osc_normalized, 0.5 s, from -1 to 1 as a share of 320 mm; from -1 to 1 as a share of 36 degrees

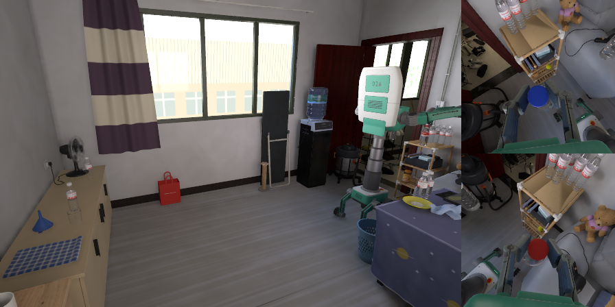R 492 -149 1103, 55 36 -75, 54 -84 0, 27. L 464 174 1103, 62 -23 -75, -35 -94 0, 27. Base. Camera -2389 -1826 1621, 35 89 -29, 93 -37 -1

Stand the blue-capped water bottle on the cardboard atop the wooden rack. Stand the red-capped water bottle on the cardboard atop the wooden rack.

[0.000, 0.000, 0.000, 0.000, 0.000, 0.000, 0.70, 0.000, 0.000, 0.000, 0.000, 0.000, 0.000, 0.70, 0.460, 0.049, 0.012]
